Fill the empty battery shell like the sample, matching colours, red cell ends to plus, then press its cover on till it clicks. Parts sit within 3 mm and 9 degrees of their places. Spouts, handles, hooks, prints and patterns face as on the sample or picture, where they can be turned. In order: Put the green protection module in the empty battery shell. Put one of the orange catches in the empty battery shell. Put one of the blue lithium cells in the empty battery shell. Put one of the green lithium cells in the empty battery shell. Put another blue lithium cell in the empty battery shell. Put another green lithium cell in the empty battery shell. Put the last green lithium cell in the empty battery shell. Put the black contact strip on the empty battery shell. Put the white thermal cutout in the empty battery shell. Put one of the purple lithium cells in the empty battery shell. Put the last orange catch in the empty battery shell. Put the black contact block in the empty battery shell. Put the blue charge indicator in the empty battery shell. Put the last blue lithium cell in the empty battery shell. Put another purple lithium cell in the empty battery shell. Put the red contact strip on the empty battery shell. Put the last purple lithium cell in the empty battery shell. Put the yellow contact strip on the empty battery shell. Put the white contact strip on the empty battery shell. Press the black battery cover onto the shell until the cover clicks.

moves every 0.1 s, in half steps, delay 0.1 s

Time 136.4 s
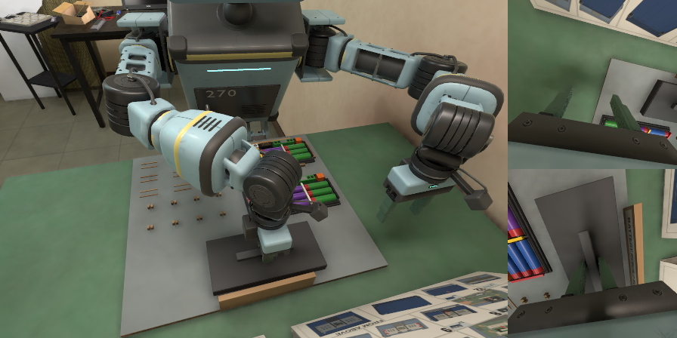C545 R512628319499600499523500403016e449568364 L581614334501600500403501475069e614571402

hold
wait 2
R500494500
R500484502
R501466506
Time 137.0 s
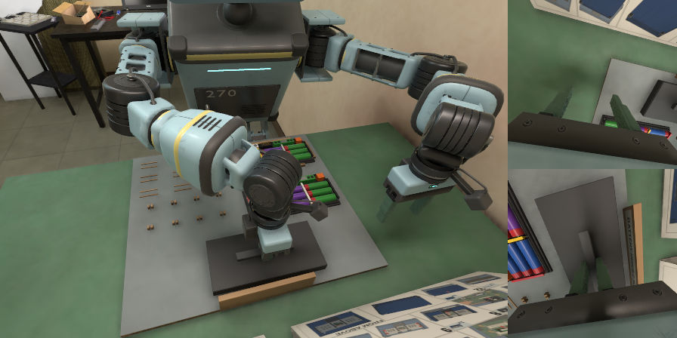C545 R512627319499600499523500403015e449568364 L581614334501600500403501475069e614571402

R502454516
R505456543e476462500 Le500502500
R506470576500498500500e462464500
R511484611e458470500
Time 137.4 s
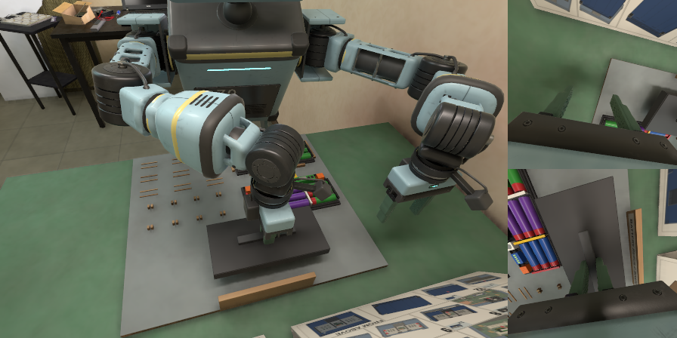C545 R513618326500600499523499403015e447563364 L581614334501600500403501475069e614572402

R514496634e467474501
R514498644
R514500648502498500500
R514498648
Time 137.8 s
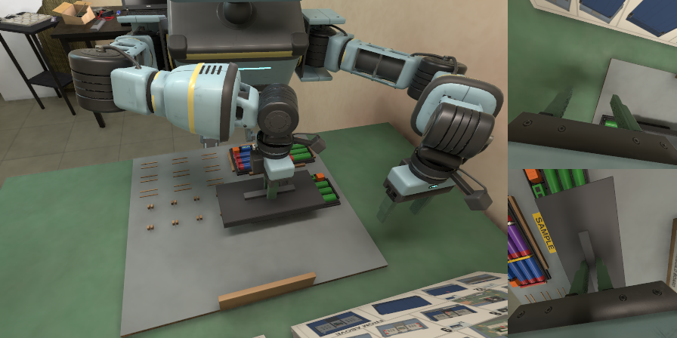C545 R515617354500600499524499403015e440557364 L581614334501600500403501475069e614572402

R516500648
R516504644
R513508636502498500500e545482513
R510510605e541486512
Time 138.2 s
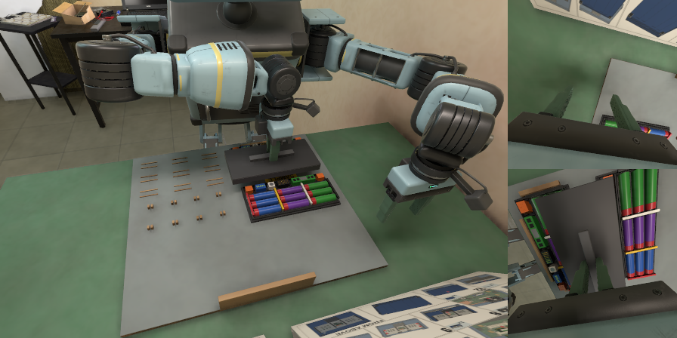C545 R519618385500600499525499403015e444553366 L581614334501600500403501475069e614572402

R507512572e535490511
R506508539502500500500e519498505
hold
R502500502
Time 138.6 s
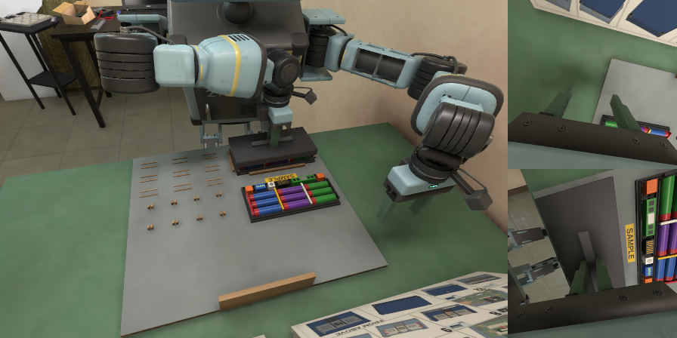C545 R520620398500600500525500403015e451550368 L581614334501600500403501475069e614572402

hold
hold
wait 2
R500508500
R502516500
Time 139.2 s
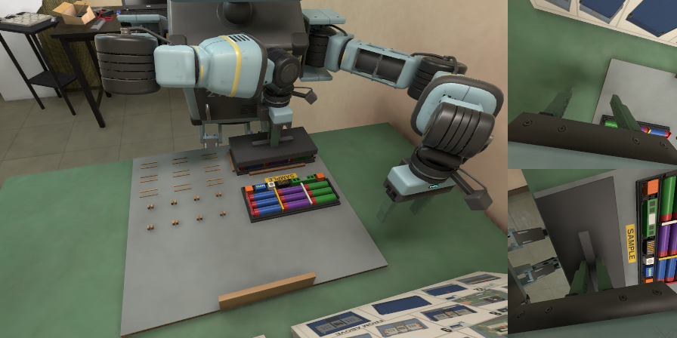C545 R520620398500600500525500403015e451551368 L581614334501600500403501475069e614572402

R502522502
R500522502
R500520500
R500516498
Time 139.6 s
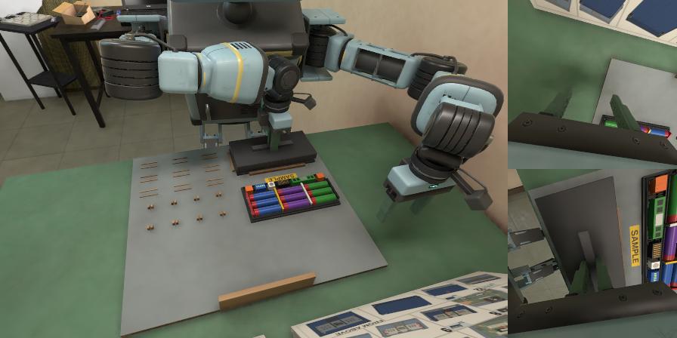C545 R520624399500600500526500403015e452553367 L581614334501600500403501475069e614572402

R500510500
R500506500
hold
hold
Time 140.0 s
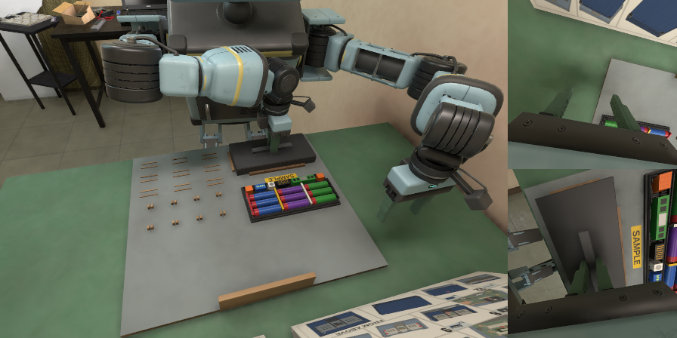C545 R520626398500600500525500403015e452554367 L581614334501600500403501475069e614572402

hold
R500510500
R500516500
R500524500
R500532500
R500536500
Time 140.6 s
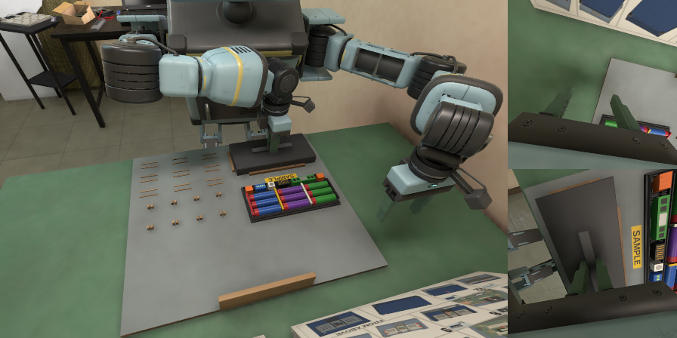C545 R520626399500600500525500403015e452554367 L581613334501600500403501475069e614572402

hold
R500528500
R500520500
R500510500
R500502500
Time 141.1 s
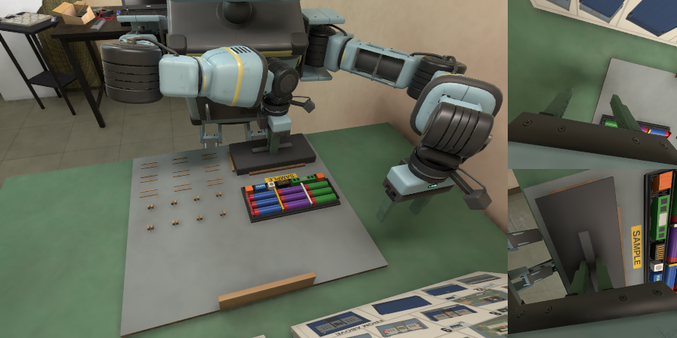C545 R520626399500600499525499403015e452554367 L581614334501600500403501475069e614572402

R500498500
R500496500
hold
hold
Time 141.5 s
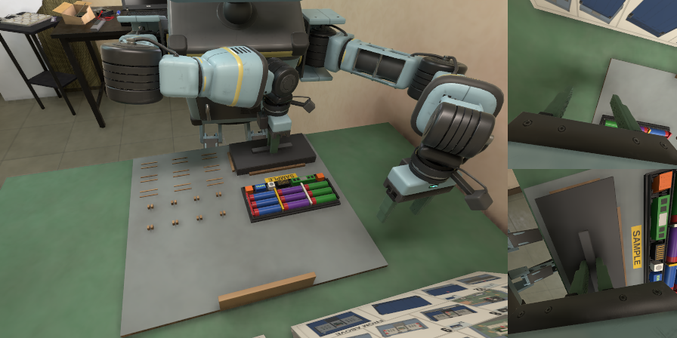C545 R520626398500600500525500403015e452554367 L581614334501600500403501475069e614572402

R500500500
R500502500500500502515
hold
R500502500
R500502500500500500500
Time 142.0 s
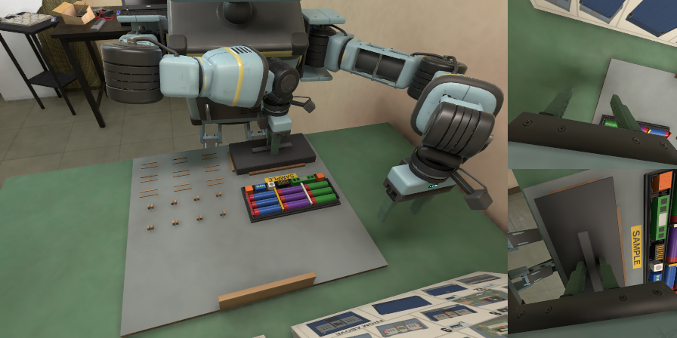C545 R520626398500600500525500403030e452554367 L581614334501600500403501475069e614572402

hold
hold
R500498500500500500540
R500488500500500500540
R500468500500500500540
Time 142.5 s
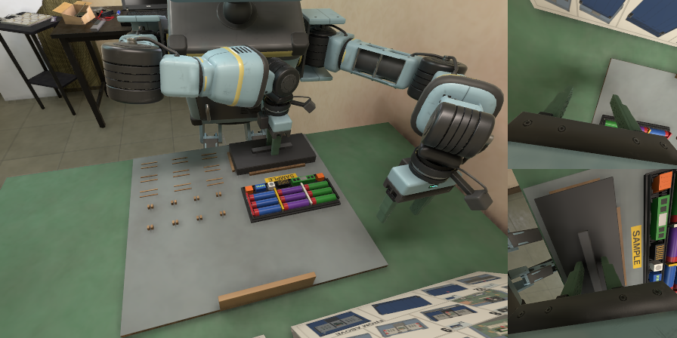C545 R520626398500600500525500403040e452554367 L581614334501600500403501475069e614572402

R500448500500500500540
R500436500500500500529
R500432500
R500446500e493470509
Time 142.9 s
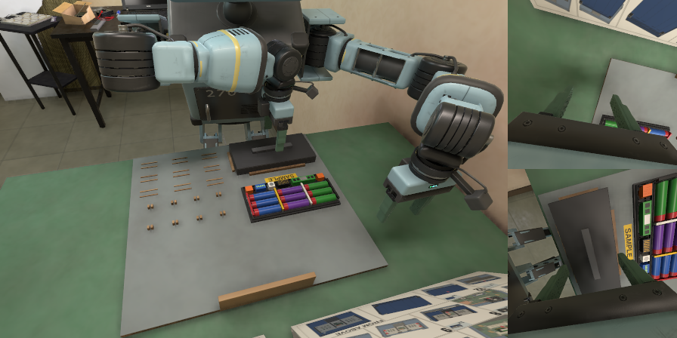C545 R520614398500600500525500403091e451550368 L581614334501600500403501475069e614572402

R500466502e497478508
R500484500
R500494500
hold
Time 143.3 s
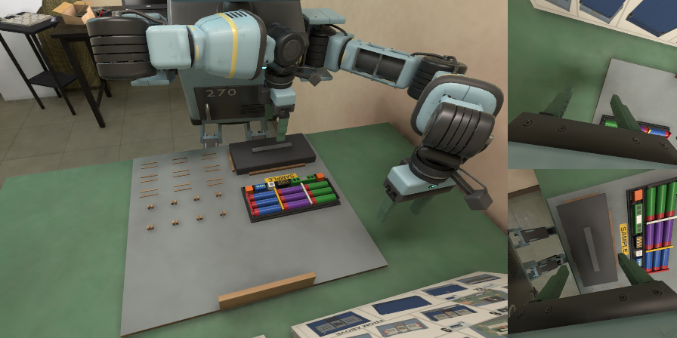C545 R520608399500600500525500403091e450545370 L581614334501600500403501475069e614572402

hold
hold
hold
hold
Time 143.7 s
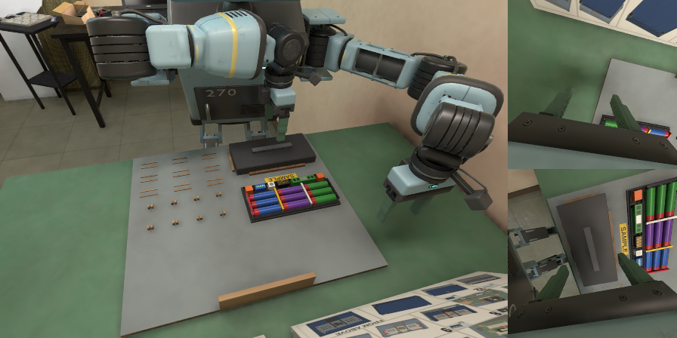C545 R520608399500600500525500403091e450545370 L581614334501600500403501475069e614572402

hold
hold
hold
hold
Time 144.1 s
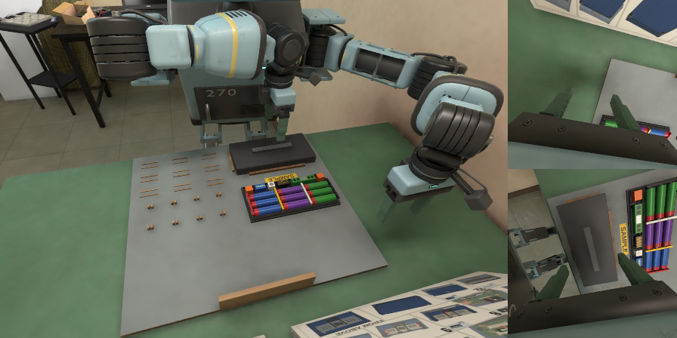C545 R520608399500600500525500403091e450545370 L581614334501600500403501475069e614572402

done
